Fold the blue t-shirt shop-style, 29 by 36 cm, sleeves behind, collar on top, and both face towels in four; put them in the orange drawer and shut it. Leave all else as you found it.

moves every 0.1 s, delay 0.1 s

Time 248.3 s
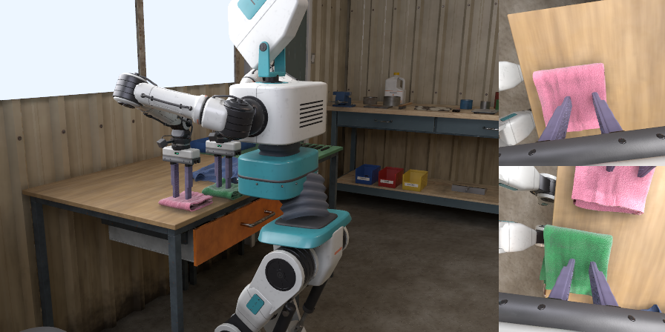C513 R475625696500600500414500552030e515518746 L441625662499600500414500551043e416528598

R500501500 L500501500
R500501500 L500502500
R500502500 L500502500
L500502500500500499500
R500501501 L500502500
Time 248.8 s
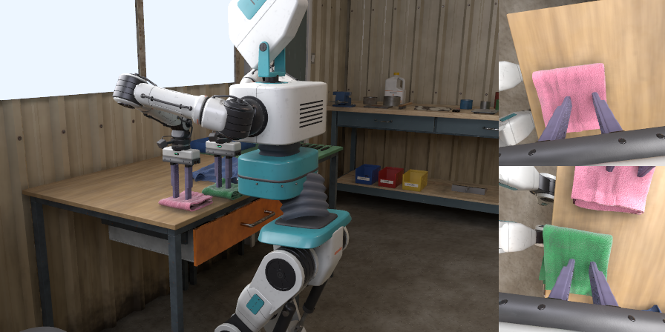C513 R475625696500600500414500552030e514518746 L441626662500600500414500551043e416528598

R500501501 L500503500
R500502500
L500502500
R500501500500499500500 L500502500
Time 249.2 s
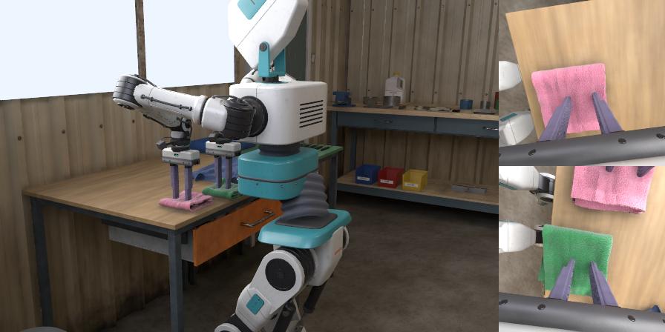C513 R475626696500600500414500552030e514518746 L441626662500600500414500551043e416529598

hold
R500502500 L501502500
hold
R502501500 L504502498
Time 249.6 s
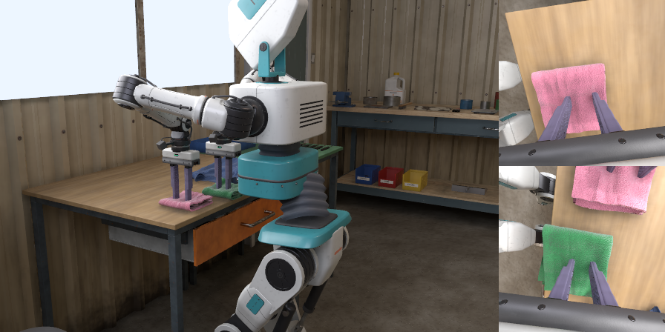C513 R475626696500600500414500551030e514519746 L441627662500600500414500551043e416529598

R503501499 L507502497
R504502498 L508502495
R504502497 L509502495
R504502497 L509502495
